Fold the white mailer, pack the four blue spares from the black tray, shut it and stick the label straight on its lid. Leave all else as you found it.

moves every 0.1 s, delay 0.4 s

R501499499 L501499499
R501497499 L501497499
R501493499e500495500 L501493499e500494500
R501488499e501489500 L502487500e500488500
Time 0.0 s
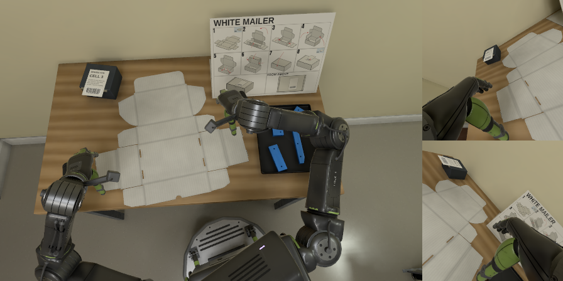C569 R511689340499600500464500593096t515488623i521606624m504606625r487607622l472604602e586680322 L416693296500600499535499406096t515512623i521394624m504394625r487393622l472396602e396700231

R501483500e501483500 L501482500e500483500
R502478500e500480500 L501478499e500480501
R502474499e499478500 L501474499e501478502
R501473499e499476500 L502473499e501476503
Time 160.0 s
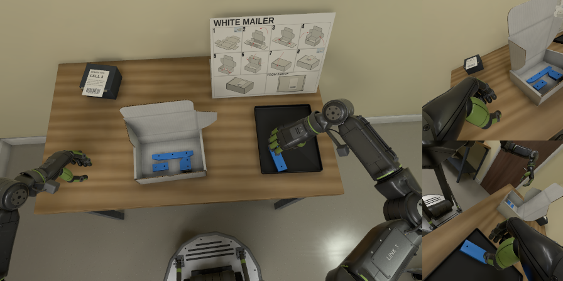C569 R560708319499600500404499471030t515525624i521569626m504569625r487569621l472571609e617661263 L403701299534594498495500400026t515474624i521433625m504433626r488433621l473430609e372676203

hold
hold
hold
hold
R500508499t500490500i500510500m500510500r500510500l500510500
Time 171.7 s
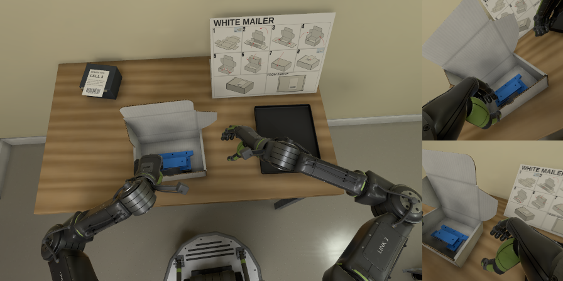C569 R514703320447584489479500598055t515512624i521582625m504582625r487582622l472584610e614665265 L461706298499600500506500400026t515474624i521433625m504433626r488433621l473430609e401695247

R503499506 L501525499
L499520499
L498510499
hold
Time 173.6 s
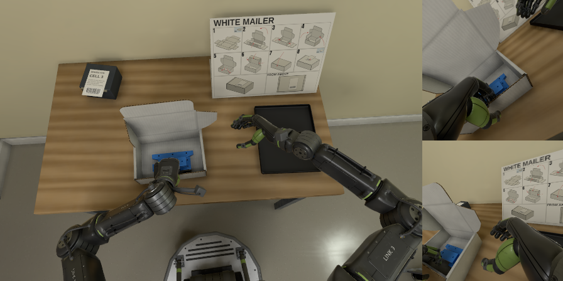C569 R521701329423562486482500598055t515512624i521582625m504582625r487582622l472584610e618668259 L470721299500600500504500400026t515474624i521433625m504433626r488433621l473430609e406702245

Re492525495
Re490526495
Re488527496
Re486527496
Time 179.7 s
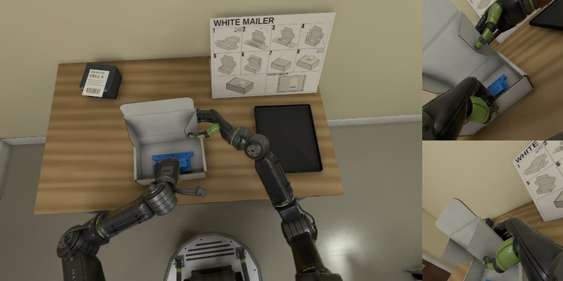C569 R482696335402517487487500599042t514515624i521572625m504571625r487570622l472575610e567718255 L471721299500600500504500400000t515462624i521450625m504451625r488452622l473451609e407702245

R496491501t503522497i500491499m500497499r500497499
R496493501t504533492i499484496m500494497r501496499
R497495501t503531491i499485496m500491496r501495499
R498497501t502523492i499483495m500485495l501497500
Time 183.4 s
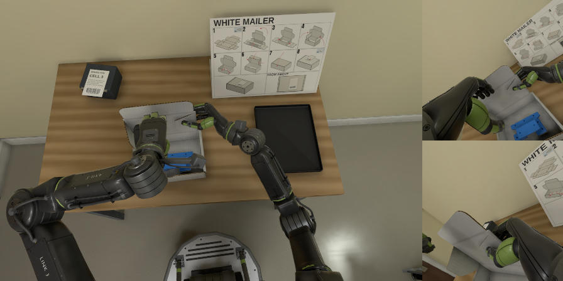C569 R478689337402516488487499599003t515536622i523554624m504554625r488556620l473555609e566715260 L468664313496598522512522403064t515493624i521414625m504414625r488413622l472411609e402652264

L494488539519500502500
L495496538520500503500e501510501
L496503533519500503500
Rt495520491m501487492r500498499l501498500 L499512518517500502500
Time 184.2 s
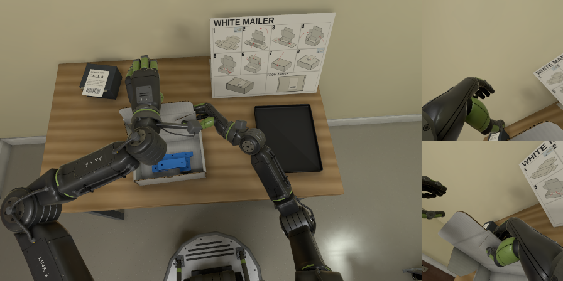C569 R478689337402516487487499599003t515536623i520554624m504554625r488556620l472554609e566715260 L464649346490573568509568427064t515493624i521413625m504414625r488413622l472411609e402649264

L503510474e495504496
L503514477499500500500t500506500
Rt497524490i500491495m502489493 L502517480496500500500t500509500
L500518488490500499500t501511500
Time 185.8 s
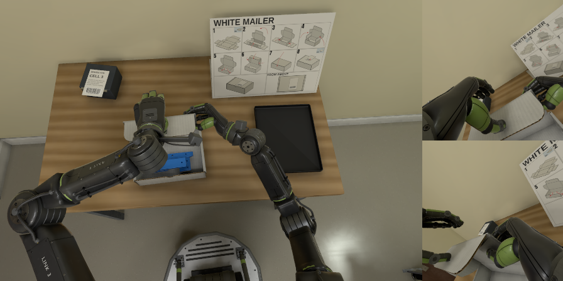C569 R478689337402516487487499599003t512534623i521551622m502552624r488554620l472554609e566715260 L465671331496596529513529405065t517494625i521413625m504414625r488413622l472411609e402655264

L499514506481501497500
L498514506481500498500t498498500
L499513505483500498500t499496500
L499509503490501498500t499494500
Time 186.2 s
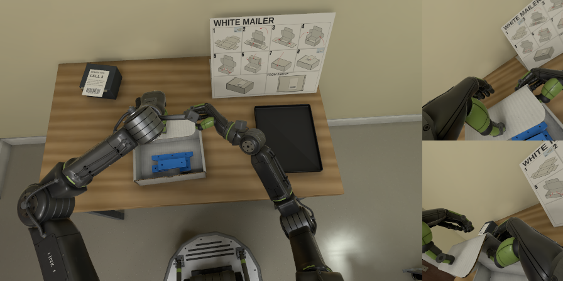C569 R478689337402516487487499599003t512534623i521552623m502552624r488554620l471554609e566714260 L465677333500600500513500401070t514498624i521413625m504414625r488413622l472411609e407654267

Lt500493501
L499501499500500500500t500492501
Lt500491501
Rt498517494i499494498m502490495 L500501499500500500500t501491500i500507500m500506500r500506500l500504500
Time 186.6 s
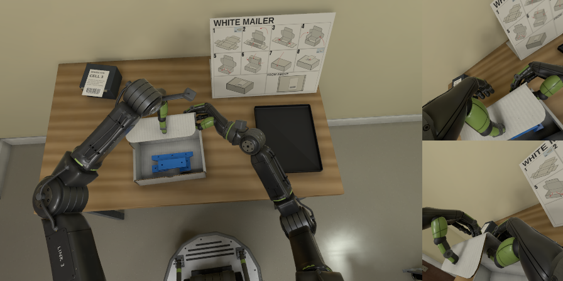C569 R478689337402516487487499599003t512534623i522552623m502553624r488555620l472554609e566714260 L465682335503597474513474404070t513499624i521413625m504414625r488413622l472411609e414653271

R501507498t499506498i500498499m501497498r500499500l500499500 L500501499499500500500t501498500i500513500m500512500r500512500l500510500
R503507498t500499500i500501500m500501500r500501500l500501500 L499501498498500500500t501499500i500513500m500512500r500512500l500510500
R504506498t499497500i500503500m499503500r500503500l500502500 L499501497498500500500i500512500m500512500r500512500l500510499
R505503498t499495500i500505500m499505500r500504500l499506500 L500500496498501499500t500492501i500499500m500498500r500503500l500504500
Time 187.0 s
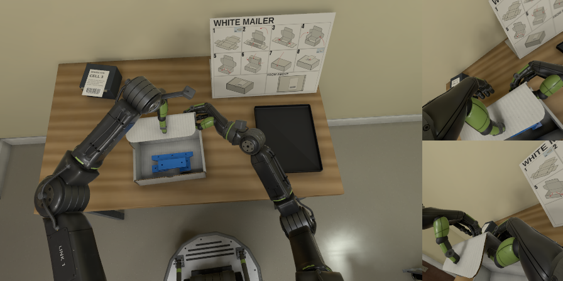C569 R478689337402516487487499599003t512535623i522552623m502553624r488555620l472554609e566714260 L465682335503596473513473405068t514497624i521414625m504414625r488413622l472411609e415653271

R506500498t501483500i500519501m498523501r499517501l499521500 L500500496497501499500t500488501i500497500m500496500
R506499498t502469500i500528502m498529501r498529502l501529501 L500501496497500500500t500486500i500500499m500499499r500501500l500502500
R507498499t504456497i500536502m500531501r498538502l501536496 L500501496498500500500i500503500r500503500l500504500
R508498499t504462495i500527501m503520501r501525501l501521496 L499501496498500499500
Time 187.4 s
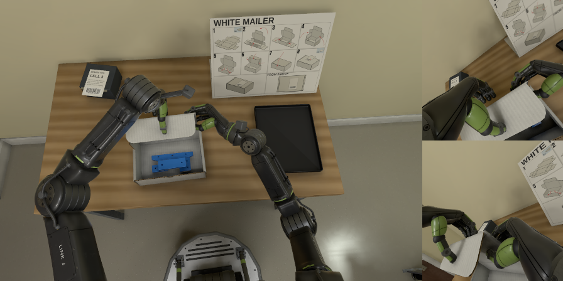C569 R479691337402517487487500599009t513531623i521555623m502555624r488556620l472556609e566715259 L464683334503595470513470406054t515498624i521429625m504428626r488428622l472424609e415653272

R509499499t501487499i499516500m503516500r502515499l501512495 L499501496498500499500
R510499499t499505502l500505498 L499501496498500500500
R512499500t498512503m501505499 L499501496498500500500
R514499500t499510503 L499500497498501500500t499492499i500504499m500503500r500501500l500503500
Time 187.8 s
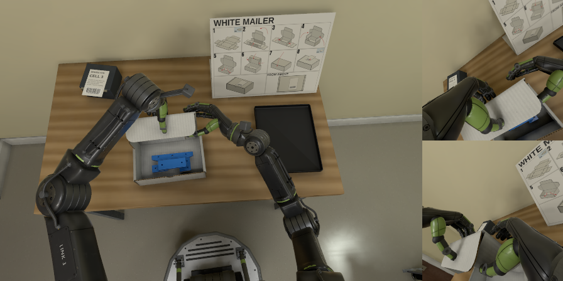C569 R482690337402517487487500599081t515493623i522589626m501588626r486591623l472592608e568715259 L464683333504594466512466407046t516489624i521428625m504426625r488429622l472427609e416653272

R517499502t500504501
R520499504 L499500498m500503500l500503500
R527500507 Lt499493500r500502499
R532500509501499498500
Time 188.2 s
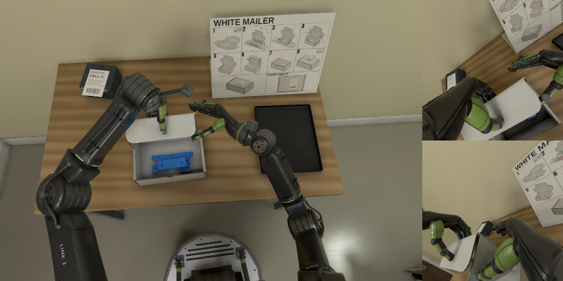C569 R487691337402517487487500599092t515492624i521599626m504599625r488600622l472599605e572715258 L464683331504593463512463408045t516488624i521428625m504427625r488430622l472428609e416653272

R526500506503496495500 Li500503500
R515500502505493491500
R506501498506490488500 Lr500500501
R502502495507489487500 L499500498
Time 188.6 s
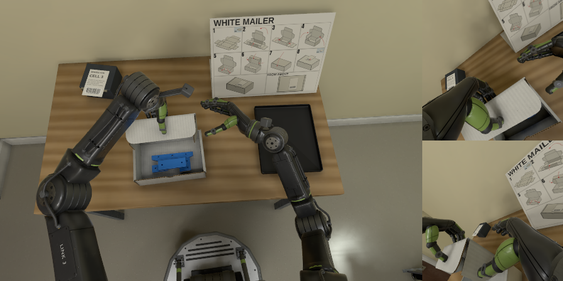C569 R497691340402517487487500599090t515494625i521599626m504599625r488600622l472599605e577714257 L464683331504593463512463408042t516486624i521430625m504429625r488431621l472432609e416653272

R501502494507490487500 L500501495503500500500
R500502494507490487500 L500502490507500500500r500502499
R500502495507489487500 L501503483512500501500
R499502494507489487500 L501505478516500502500
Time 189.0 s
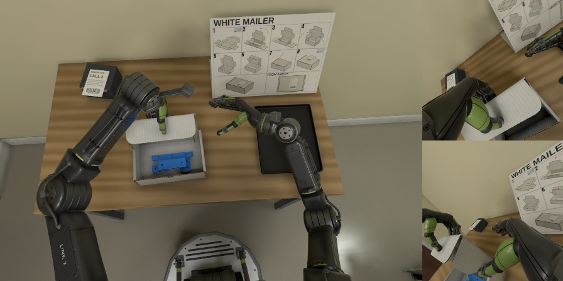C569 R504692340408532478475495597090t515494625i521599626m504599625r488600622l472599605e582709261 L464683331504593463512462408042t516486624i521430625m504429625r488431622l472432609e416653272

R499502494507490487500 L502507476518499503500e475511485
R500502494507490487500 L502509476519499503500t500493499r500501500e477510485
R500502494508490487500 L502511477518500503500
R498502496508490487500 L502512478517500502500
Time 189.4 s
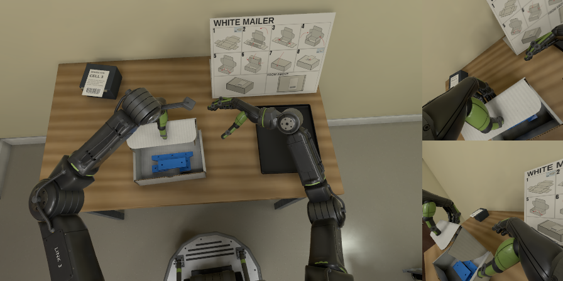C569 R505694338420552469459491591090t515494625i521599626m504599625r488600622l472599605e584703267 L465684327503597475512475404041t516486624i521430625m504429625r487432621l472432609e411655269

R496504498509490488500 L501508486510500501500
R494505499510491489500
R493505501511492489500 L499502498500500500500t500492500i500505500m500504500l500503500
R492506503513492489500
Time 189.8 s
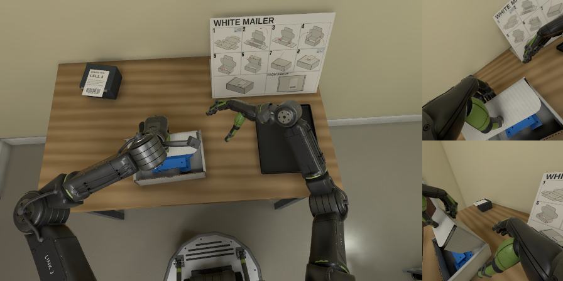C569 R505697335438570465443491582090t515494625i521599626m504599625r488600622l472599605e584697271 L466687318499600504513504401040t516485624i521430625m504429625r487431622l472432609e401660263

R490506504514492490500 L499501499
R489507504514492491500
R489507504514493491500
R489507504513493491500 Li500504499
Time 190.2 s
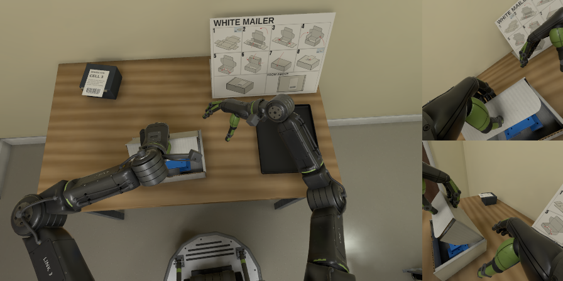C569 R504700336455584469431490572090t515494625i521599626m504599625r488600622l472599605e582693276 L466689316499600510513510401040t516485624i521431626m504430625r487431622l472433609e399662261

R489507504514492491500
R490507505514493491500
R490507504514493490500
R490507503514492490500
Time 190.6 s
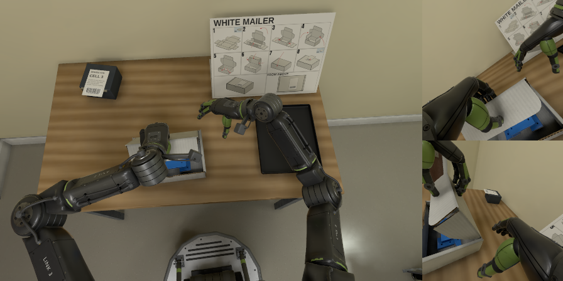C569 R500704339471594484422486561090t515494625i521599626m504599625r488600622l472599605e578691278 L466689316499600510513510401038t516485625i521432626m504431625r487432621l472434609e399662261

R490507504514492491500
R490509503513493491500
R488510501511494492500
R487512497510495494500
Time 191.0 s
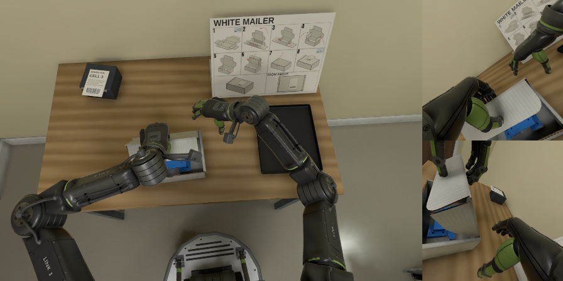C569 R496708342486599502414487548090t515494625i521599626m504599625r488600622l472599605e575689280 L466689316499600510513510401038t516485625i521432626m504431625r488432621l472434609e399662261

R484515492506497497500
R483517488
R488510491
R496504496500500500500
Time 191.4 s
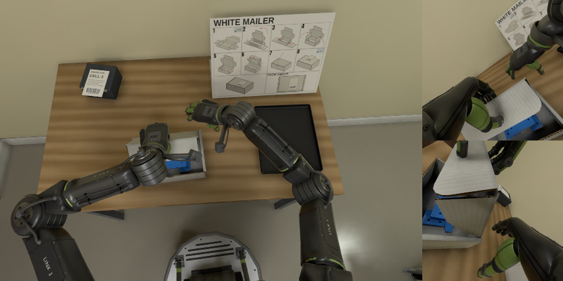C569 R492712344497598519408490537090t515494625i521599626m504599625r488600622l472599605e571689281 L466689316499600510513510401038t516485625i521432626m504431625r488432621l472434609e399662261

hold
R501499499
hold
R501499496
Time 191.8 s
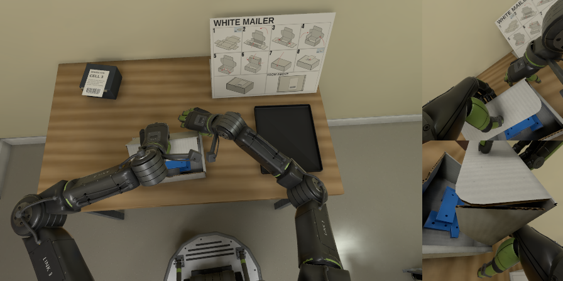C569 R486718341499597522407491535090t515494625i521599626m504599625r488600622l472599605e568692280 L466689316499600510513510401038t516485625i521432626m504431625r487432621l472434609e399662261

R501499493 L499502498501500500500
R501499492 L500509492506500501500t501492499i499503499
R501499492 L501516485512500503500
R501500492 L501519483516499503500
R501500492 L501519484517499502500
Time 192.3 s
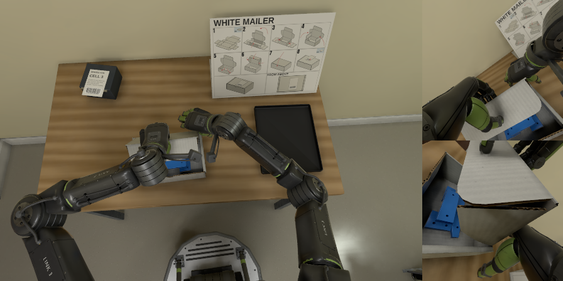C569 R486718340499597522407491535090t515494625i521599626m504599625r488600622l472599605e569692280 L466689316499600510513510401038t516485625i521432626m504431625r487432621l472434609e399662261

L501520485517500502500
Ri501499500 L501520487516500503500e498517493
Ri502498500 L501520488515500503500
L501519490513500502500
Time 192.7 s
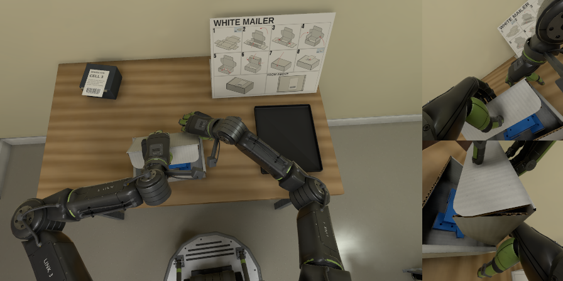C569 R487718337499597522407491535090t515494625i521599626m504599625r488600622l472599605e570694279 L467693312496597526512526404037t517484625i520433625m504432625r488432621l472434609e397666259

L501518492
Ri502499500 L500516494499499500500
L501512494492499499500
L501508493487500498500
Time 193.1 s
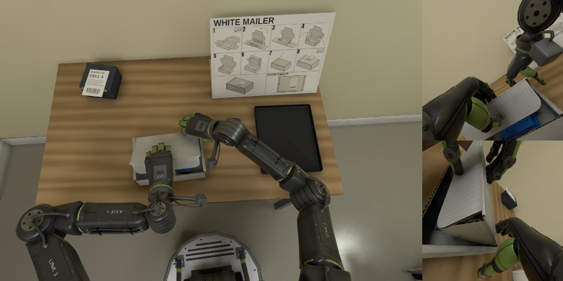C569 R487718336499597522407491536090t515494625i520600625m504599625r488600622l472599605e571694278 L467700307493587549511549414037t517484625i520433625m504432625r488432621l472434609e396674256

R499499498i502500500 L501505492484500498500e499494502
L501504491483500498500t499492499i500504500m500506499l500502500e500491504
L502505492483500498500m500505499l500503500
L502506494484500498500i501503500
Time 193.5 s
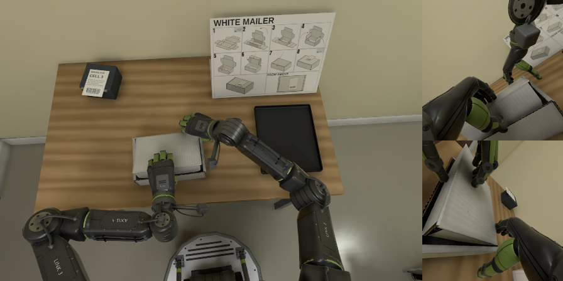C569 R487718336499598522407491536090t515494625i520599625m504599625r488600622l472599605e571694278 L468706304493586550511550414036t517484625i520433625m504432625r488432621l472434609e397679254

L501507496488500498500t499495500i501500500m500500499l500493500
L501508496492500498500t499499501i501495501m500497501r500499500
Li500495500
Li500496500m500498501
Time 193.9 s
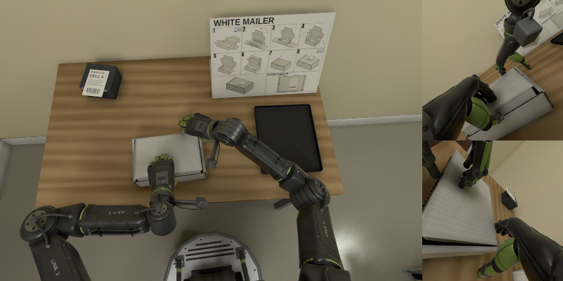C569 R487718336499598522407491535090t515494625i522599625m504599625r488600622l472599605e571694278 L468709300496596527513527405026t516476624i520436625m504434625r488432621l472436609e396676255

hold
Ri499500500 L501501499i500501500m500499500
L501504499499500500500i500501500
L501507498498500500500
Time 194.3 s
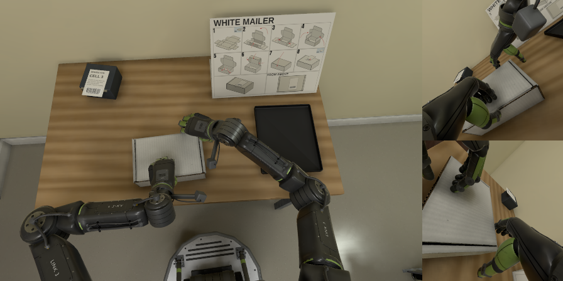C569 R487718336499598522407491535090t515494625i522599625m504599625r488600622l472599605e571694278 L468712298498599514513514402026t515474624i521433625m504433625r487432621l473430609e396676255

L500507498m500499501
L500505498499500500500i500501500
hold
hold
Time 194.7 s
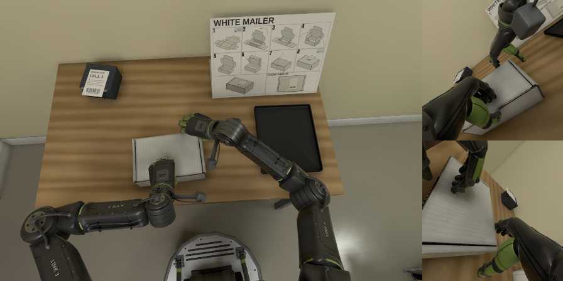C569 R487718336499598522407491535090t515494625i521599625m504599625r488600622l472599605e571694278 L468713298498599514513514402027t515474625i521432625m504433625r487431621l473429609e397677255

R500482503t500507500i500490500m500491500r500492500l500495502 L500487499t500501500i499500500m500498501r500499500l500499500
R501467505500499500500t500511500i500487500m500488500r500488500l500491504 L497472501500500500500m500497501
R505465505499497499500t500510499i500488500m500488500r500488500 L489470509503500500500i500499500m500499500
R512474502497494496500t500509499m500495500r500495500l500492502 L479481515505500501500
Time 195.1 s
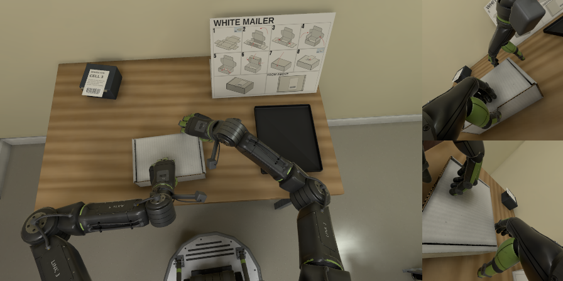C569 R487718336499597522407491535090t515494625i521599625m504599625r488600622l472599605e571694278 L468715298498599513513513402028t515474625i521431625m504432625r487431621l473429609e397677254

R519482501496490494500t500504500i500497500m500496500r500496500 L470490523507500501500e477489481
R523489500495487494500i500497500m500499500 L465496527509501501500e475491475
R526493499495486494500t500506500i500495500m500497500 L463498528509501502500
R527493499495485493500t500503500i500499500m500499500 L462499529510500502500
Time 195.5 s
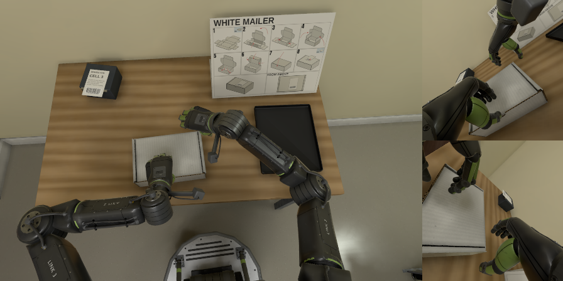C569 R487708338499598522406492533068t515504625i521587625m504588625r488589622l472592608e570689282 L466706300498599514513514402029t515475625i520431625m504430626r487431621l473429609e395673255

R527493499495485493500t499500500i500502500 L463499529510500501500
R526492499495486493500t500498500 L462499529510501501500
R526493498494486493500t500498500 L463499528510501501500
R527493498494485492500 L462499529510500501500
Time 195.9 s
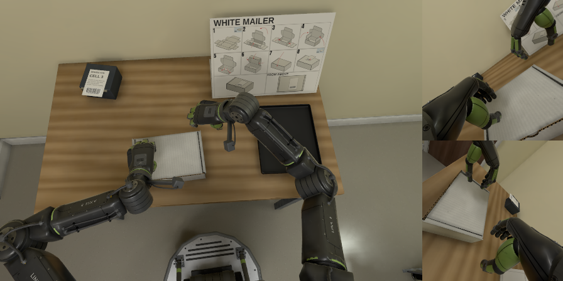C569 R497702338505599515401502516060t515509624i521583625m504585625r488585622l472587609e573682284 L452704312496597526512526404030t515475625i521431625m504430626r487431621l473428609e385670245

R526493499495486492500 L464499529509500501500e494498490
R524493499495487493500 L463499529510500501500
R515495498497492496500 L463499529510500501500
R506498498 L466499526509500501500
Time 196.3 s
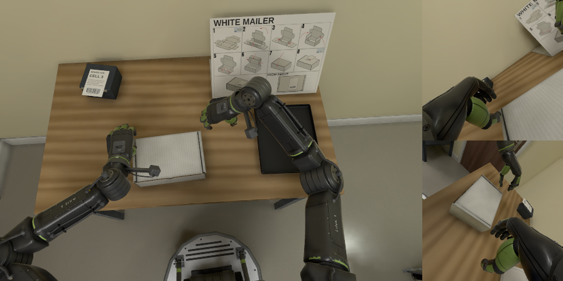C569 R509700338512599509401513493060t515510624i521584625m504584625r488585622l472587609e574675286 L435704326495592539510539409030t515475625i521431625m504430626r487431621l473428609e379669236

L479499516506500501500
R501499499500500500500
hold
hold
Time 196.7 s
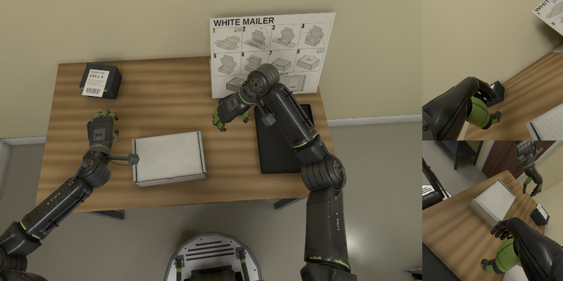C569 R518697337520598506406521474060t515509624i521584625m504584625r488585622l472587609e573670288 L418704339494586551509552415030t515475625i521431625m504430626r487431621l473428609e377670232

hold
hold
R502499499 L502498499
L503498499
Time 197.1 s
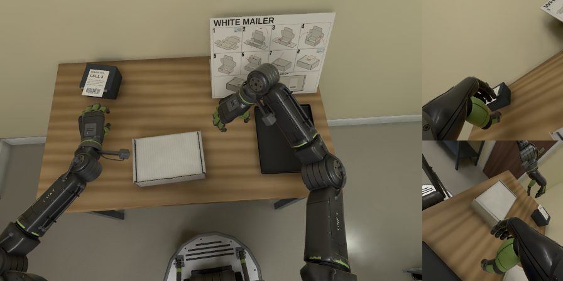C569 R518697337520598506406521474060t515509624i521584625m504584625r488585622l472587609e573670288 L413704344493583555509556418030t515475625i521431625m504430626r487431621l473428609e377670231

hold
hold
hold
B500503499
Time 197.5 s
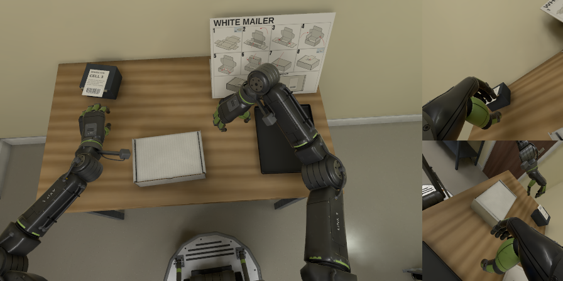C569 R518697337520598506406521474060t515509624i521584625m504584625r488585622l472587609e573670288 L413704344493583556509556418030t515475625i521431625m504430626r487431621l473428609e377671232

B500511494
R500499499 B500521488
L497500499 B501533482
B502542477
B502550473
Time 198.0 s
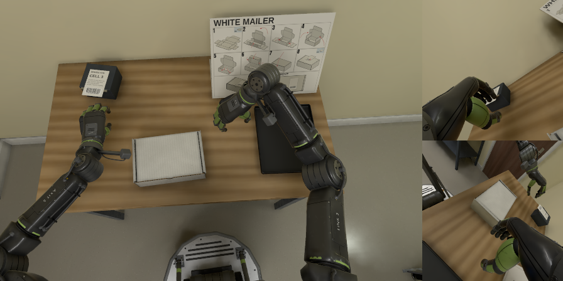C569 R519697337520598506406521474060t515509624i521584625m504584625r488585622l472587609e573670288 L414704344493583556509556418030t515475625i521431625m504430626r487431621l473428609e377671232

B502554471
B502557469
B502557469
B502555470
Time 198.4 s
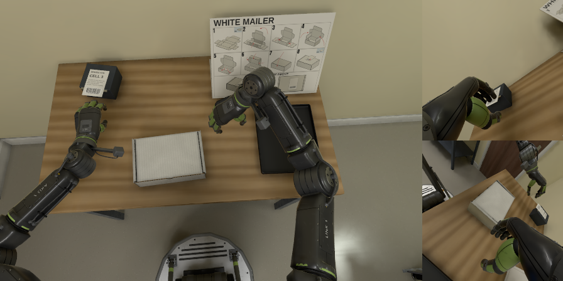C569 R513697335520598505404520479060t515509624i521584625m504584625r488585622l472587609e564670283 L409704347496583556505556417030t515475625i521431625m504430626r487431621l473428609e366671237

B502549473
B501543476
B501533482
B501523488
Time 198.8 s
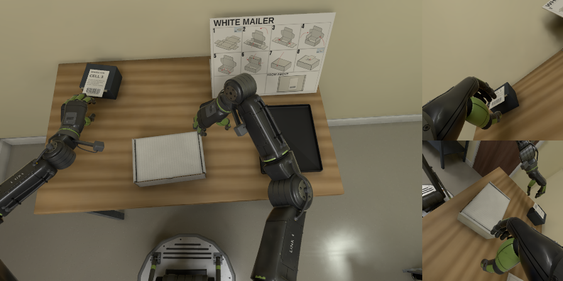C569 R501697332521598503403521488060t515509624i521584625m504584625r488585622l472587609e548670275 L398704354501583556497556417030t515475625i521431625m504430626r487431621l473428609e346671248

B500512494
hold
hold
hold
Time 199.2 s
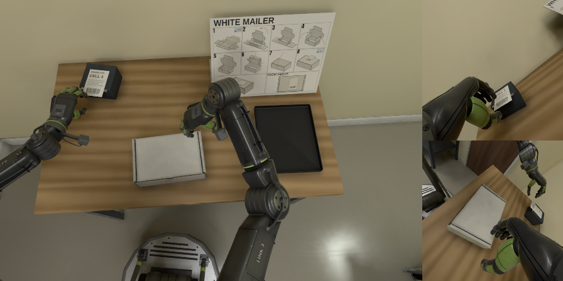C569 R491697330521598502402521495060t515509624i521584625m504584625r488585622l472587609e535670270 L390705359506583556491556418030t515475625i521431625m504430626r487431621l473428609e331671258

hold
hold
hold
hold
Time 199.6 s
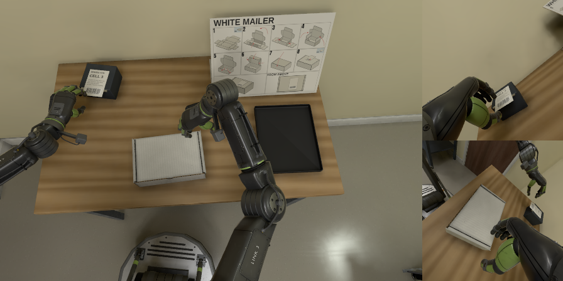C569 R491698330521598501402521496060t515509624i521584625m504584625r488585622l472587609e533670269 L390704360506583556490556418030t515475625i521431625m504430626r487431621l473428609e329671259

hold
L501499500501500500500
L500506504508500499500
L500514507514500498500
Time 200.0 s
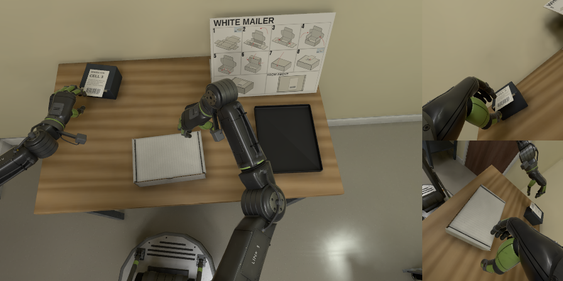C569 R490697330521598501402521496060t515509624i521584625m504584625r488585622l472587609e532670270 L389704360506583556490556418030t515475625i521431625m504430626r487431621l473428609e329671259

L500518509517500498500
L500518510518500498500
L501517509517501498500
L501517509517501498500
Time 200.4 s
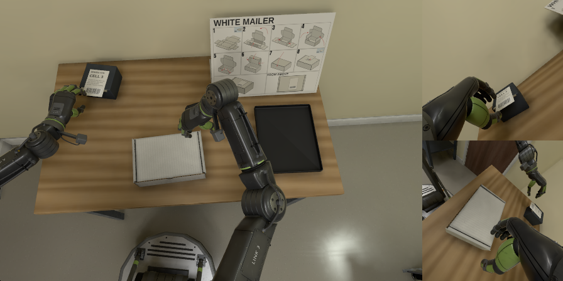C569 R490697330521598501402521496060t515509624i521584625m504584625r488585622l472587609e532670269 L389705361507580560491560421030t515475625i521431625m504430626r487430621l473428609e329673258

L501513511514500499500
L502509514510500499500e520517507
L502504516507500499500e519509511
L503502515505500500500e518506511
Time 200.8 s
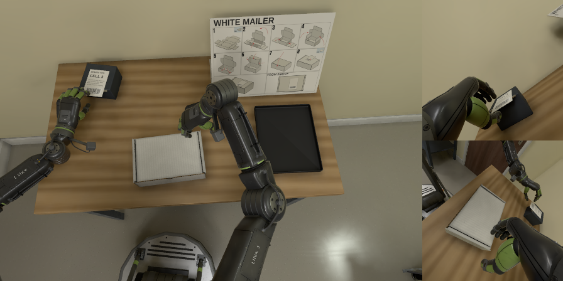C569 R490697330521598501402521496060t515509624i521584625m504584625r488585622l472587609e532670269 L389712366510563577492578438030t515475625i521431625m504430626r487430621l473428609e334688255

L502499509503500500500
hold
hold
hold
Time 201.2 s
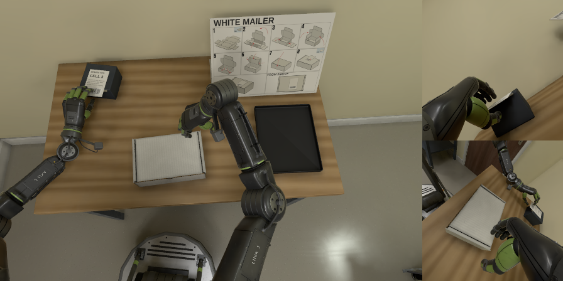C569 R490697330521598501402521496060t515509624i521584625m504584625r488585622l472587609e532670270 L390717373511549586494587451030t515475625i521431625m504430626r487430621l473428609e343697257

hold
L501499499
Lt500494500i500505500m500506500r500505500l500505500
hold
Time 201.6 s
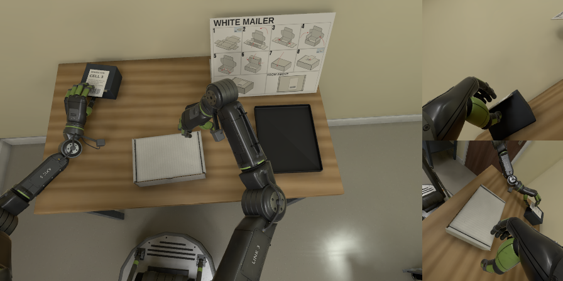C569 R490697330521598501402521496060t515509624i521584625m504584625r488585622l472587609e532670269 L390717376511547587494588453030t515475625i521431625m504430626r487430621l473428609e345698258

Li500505500m500506500r500505500l500505500
Lt500495500i500505500m500506500r500505500l500505500
Lt500495500i500505500m500506500r500505500l500506500
Lt500495500i500505500m500506499r500505500l500506500
Lt500495500i500505500m500506499r500505500l500506500
